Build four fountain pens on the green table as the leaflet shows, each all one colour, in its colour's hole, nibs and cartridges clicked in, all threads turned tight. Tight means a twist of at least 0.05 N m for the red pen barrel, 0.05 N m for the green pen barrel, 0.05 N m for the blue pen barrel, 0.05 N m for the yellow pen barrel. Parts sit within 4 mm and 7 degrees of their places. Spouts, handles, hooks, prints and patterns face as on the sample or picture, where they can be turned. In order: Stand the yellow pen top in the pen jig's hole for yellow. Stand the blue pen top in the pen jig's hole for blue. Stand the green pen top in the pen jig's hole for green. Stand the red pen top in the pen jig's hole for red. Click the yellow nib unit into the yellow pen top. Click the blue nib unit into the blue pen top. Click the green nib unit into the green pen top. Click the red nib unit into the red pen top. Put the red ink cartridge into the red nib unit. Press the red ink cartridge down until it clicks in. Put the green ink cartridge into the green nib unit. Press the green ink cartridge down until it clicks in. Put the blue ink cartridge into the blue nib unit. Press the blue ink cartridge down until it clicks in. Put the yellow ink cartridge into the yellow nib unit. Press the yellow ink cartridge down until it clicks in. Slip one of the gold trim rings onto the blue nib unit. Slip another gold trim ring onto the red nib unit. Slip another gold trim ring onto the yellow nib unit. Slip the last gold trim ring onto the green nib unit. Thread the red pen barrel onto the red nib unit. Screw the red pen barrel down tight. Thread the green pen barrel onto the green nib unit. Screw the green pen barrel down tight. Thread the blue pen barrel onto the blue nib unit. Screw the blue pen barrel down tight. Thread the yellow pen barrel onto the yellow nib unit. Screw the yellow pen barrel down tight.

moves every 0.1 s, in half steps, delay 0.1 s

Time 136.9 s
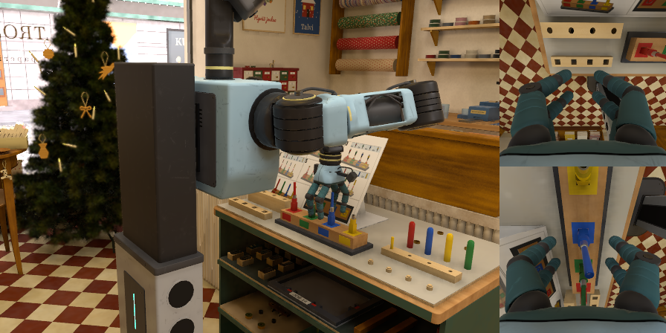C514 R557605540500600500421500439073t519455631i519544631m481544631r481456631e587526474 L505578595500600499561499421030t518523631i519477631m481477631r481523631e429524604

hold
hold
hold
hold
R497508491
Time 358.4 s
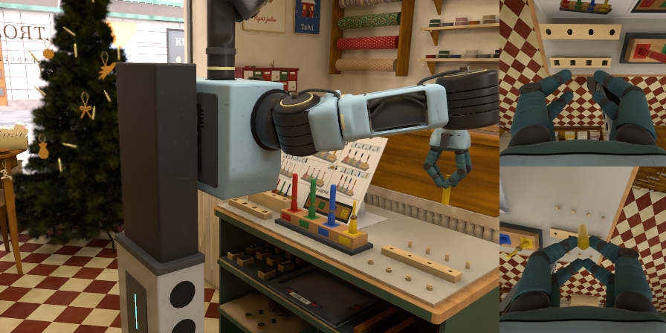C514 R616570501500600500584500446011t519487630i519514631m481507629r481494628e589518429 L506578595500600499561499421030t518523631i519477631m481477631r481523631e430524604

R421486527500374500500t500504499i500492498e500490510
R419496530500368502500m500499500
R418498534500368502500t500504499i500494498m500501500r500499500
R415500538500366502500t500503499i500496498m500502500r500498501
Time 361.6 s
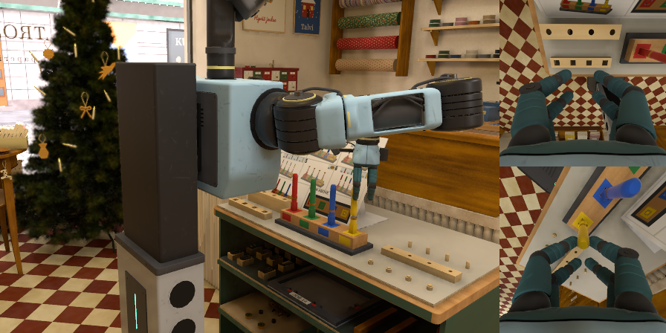C514 R575586520500600500541500591012t519487631i519515631m481511630r481490630e592522445 L506578595500600499561499421030t518523631i519477631m481477631r481523631e430524604

R483500479500650500500r500499500e498492490
R478500485500650500500e499494494
R475498488500650500500i500498499e498492500
R473500494500650500500e499492506
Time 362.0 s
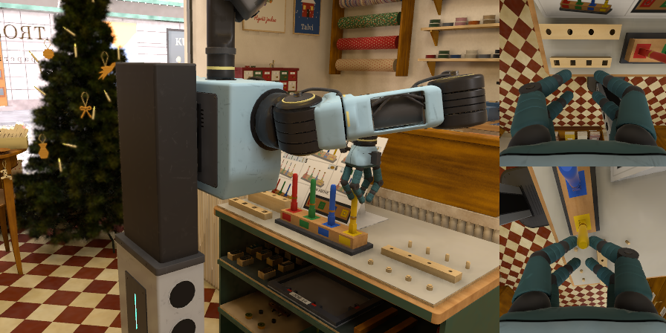C514 R572587517500600500596500527012t519486631i519515631m481512631r481489630e592520444 L506578595500600499561499421030t518523631i519477631m481477631r481523631e430524604

R474500500500652500500e498488514
R475500504500652500500m500501500
R478498511500652500500
R480498515500650500500
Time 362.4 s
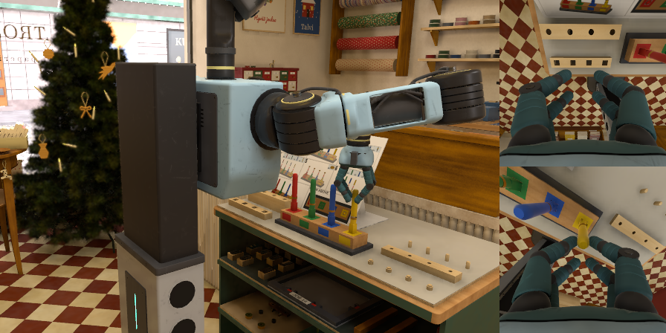C514 R568587517500600500588500453013t519486631i519515631m481512631r481489630e592519445 L506578595500600499561499421030t518523631i519477631m481477631r481523631e430524604

R485500520500650500500
R489500521500650500500e496488530
R495500521500652500500e496486528
R499498522500652500500e494482525
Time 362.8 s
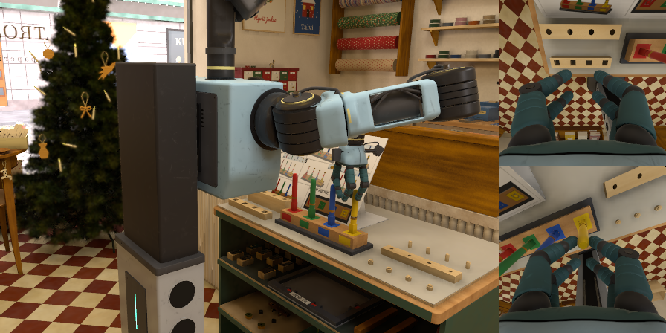C514 R566587521500600500510500400013t519486631i519515631m481512631r481489630e591517451 L506578595500600499561499421030t518523631i519477631m481477631r481523631e430524604

R505498523500652500500
R511500520500650500500
R516500517500650500500
R520500513500650500500
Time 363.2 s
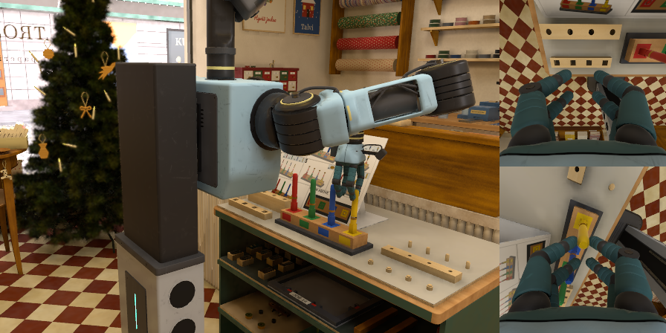C514 R567587525500600500429499429013t519486631i519515631m481512631r481489630e591515454 L506578595500600499561499421030t518523631i519477631m481477631r481523631e430524604

R521500507500652498500e497490506
R524498504500652498500e496484501
R525498498500650498500e496484497
R523500493500650500500e497486491
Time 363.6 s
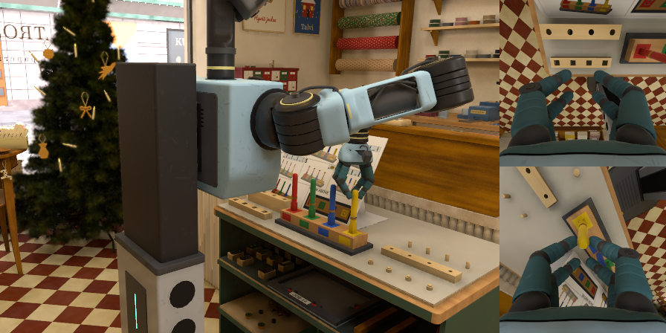C514 R571587527500600500400500509013t519486631i519515631m481512631r481489630e590513455 L506578595500600499561499421030t518523631i519477631m481477631r481523631e430524604

R522500487500650500500
R519500483500642500500
R512498486500602500500
R505498491500556500500
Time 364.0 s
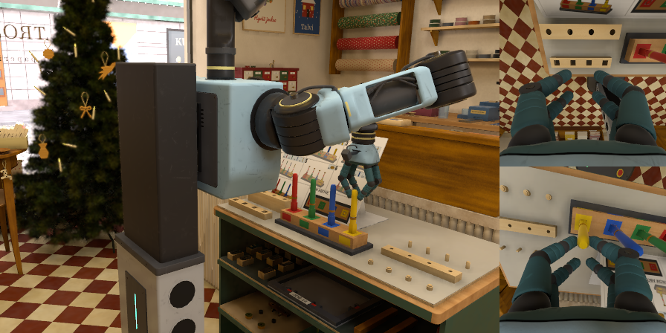C514 R575587525500600500438500578013t519486631i519515631m481512631r481489630e590511452 L506578595500600499561499421030t518523631i519477631m481477631r481523631e430524604

hold
hold
hold
hold
R501500496500504500500t500501500i500499500
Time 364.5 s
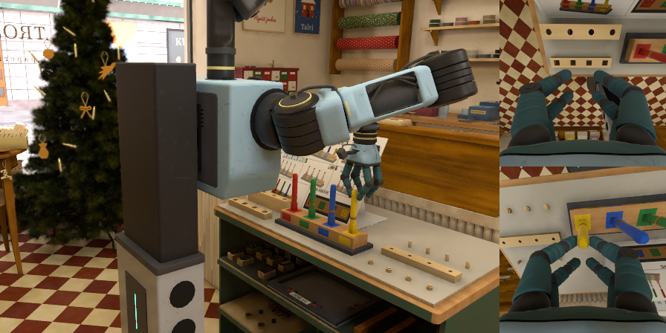C514 R575587524500600500445500583013t519486631i519515631m481512631r481489630e590511452 L506578595500600499561499421030t518523631i519477631m481477631r481523631e430524604

R501500496500506500500t500499500i500499500
R498500498500504500500t500498500i500502500m500502500r500498500
R496498499500488500500t500495500i500504500m500505500r500495500
R491498505502446500500t500494500i500506500m500506500r500493500
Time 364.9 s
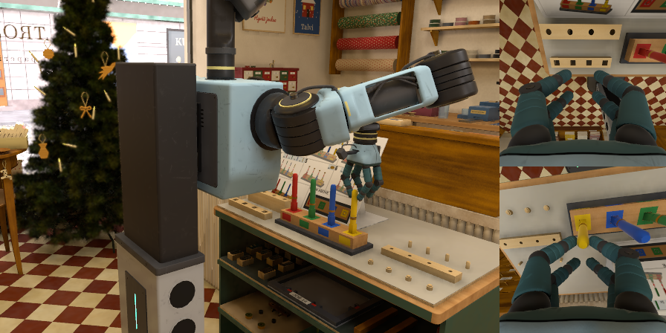C514 R575587524500600500447500584015t519485631i519516631m481513631r481488630e590511452 L506578595500600499561499421030t518523631i519477631m481477631r481523631e430524604

R485498508502400500500i500503500m500506501r500493501
R480498509502366500500e502510514
R477498507500352500500e502510512
R475500502500350500500m500501500e500506514
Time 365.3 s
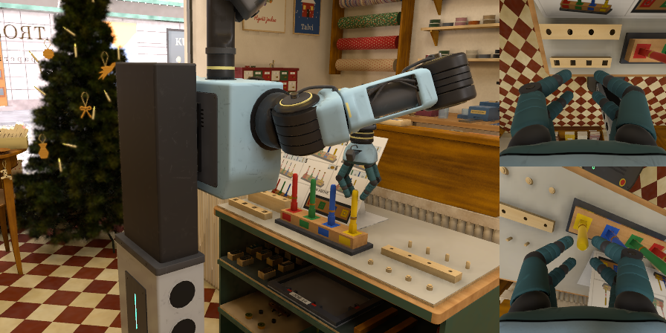C514 R572587526500600500406500533024t519479631i519520631m481519631r481481631e590513454 L506578595500600499561499421030t518523631i519477631m481477631r481523631e430524604

R476500498500350500500r500499500
R477500492502350500500
R477498489502348500500
R480498483502348500500
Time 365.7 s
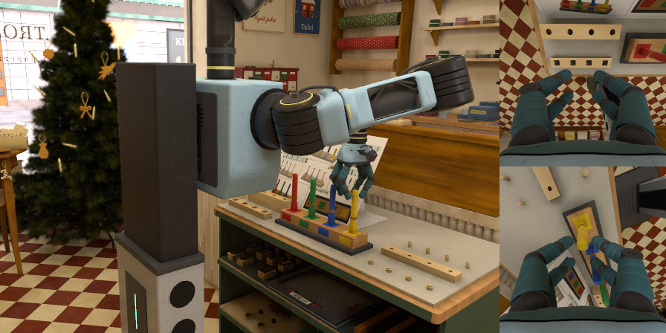C514 R568587526500600500414500448024t519479631i519520631m481520631r481480631e591515454 L506578595500600499561499421030t518523631i519477631m481477631r481523631e430524604

R485498480500348500500
R487500476500350500500e505510482
R494500475500350500500e503506482
R498500475500350500500e503506478
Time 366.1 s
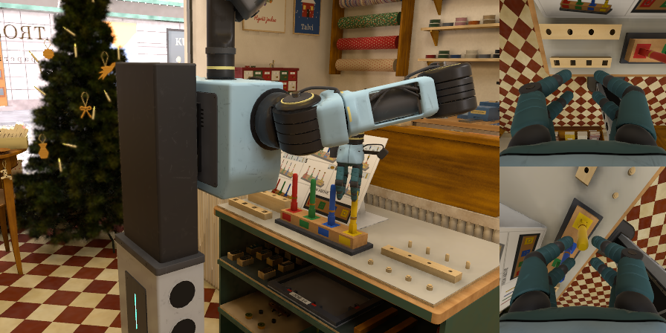C514 R566587522500600500485500401024t519479631i519520631m481520631r481480631e591517451 L506578595500600499561499421030t518523631i519477631m481477631r481523631e430524604

R504500474500348500500e504510476
R508500475500348500500e504512474
R513500478500348500500e504512474
R517500482500348500500e503512478
